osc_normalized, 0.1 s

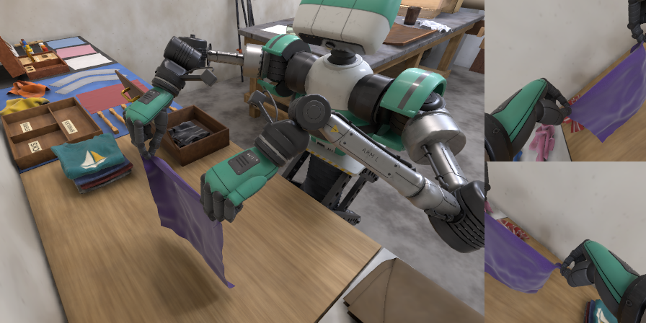R 588 -103 282, 19 8 -98, 97 15 20, 0, tips 15 47 121, 16 55 124, 7 45 63, -10 43 56, -22 42 51. L 581 130 281, 21 -9 -97, -96 18 -22, 0, tips 15 -43 123, 17 -53 124, 6 -46 62, -10 -43 56, -22 -42 51. Base. Camera 749 384 641, -51 -59 -63, -75 66 0

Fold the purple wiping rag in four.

[0.074, -0.001, 0.013, -0.004, -0.021, 0.003, 1.00, 0.000, 0.000, 0.000, 0.000, 0.000, 0.000, 0.000, 0.000, 0.000, 0.000, 0.000, 0.000, 0.000, 0.000, 0.000, 0.069, 0.002, 0.014, -0.006, -0.016, 0.000, 1.00, 0.000, 0.000, 0.000, 0.000, 0.000, 0.000, 0.000, 0.000, 0.000, 0.000, 0.000, 0.000, 0.000, 0.000, 0.000, 0.000, 0.000, 0.000]
